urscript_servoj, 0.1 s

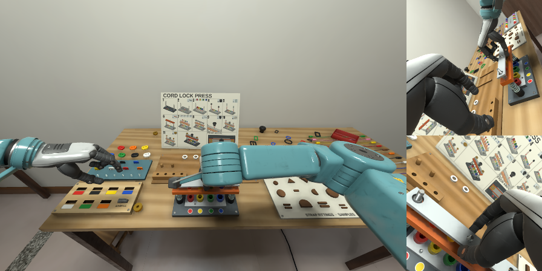R joints 92 18 -81 121 46 -103 94, 466 -9 127, 0 2 -100, 100 2 0, 13, tips 15 27 124, 15 65 125, 6 45 63. L joints 118 89 -102 122 132 -46 -48, 435 254 202, 15 -34 -93, -39 84 -37, 25, tips 15 -19 125, 16 -74 126, 6 -44 74. Torso joints 208. Base. Head 0 35. Camera 199 0 498, 81 0 -58, 0 -100 0
servoj([1.6108, 0.3088, -1.4182, 2.1101, 0.8111, -1.8038, 1.6329]) # right
rq_move(222) # right
set_thumb([0.015, 0.027, 0.124]) # right
set_index([0.015, 0.065, 0.125]) # right
set_middle([0.006, 0.045, 0.063]) # right
servoj([2.0642, 1.5597, -1.7773, 2.1344, 2.2997, -0.8071, -0.8320]) # left
rq_move(188) # left
set_thumb([0.015, -0.019, 0.125]) # left
set_index([0.016, -0.074, 0.126]) # left
set_middle([0.006, -0.044, 0.074]) # left
set_torso([0.208])
set_base([0.000, 0.000, 0.0000])
set_head([-0.0013, 0.6195])

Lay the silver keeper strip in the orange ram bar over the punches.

servoj([1.6012, 0.3103, -1.4273, 2.1105, 0.7980, -1.7979, 1.6352]) # right
rq_move(255) # right
set_thumb([0.017, 0.043, 0.120]) # right
set_index([0.018, 0.051, 0.121]) # right
rq_move(189) # left
set_thumb([0.016, -0.019, 0.125]) # left
set_head([-0.0016, 0.6224])
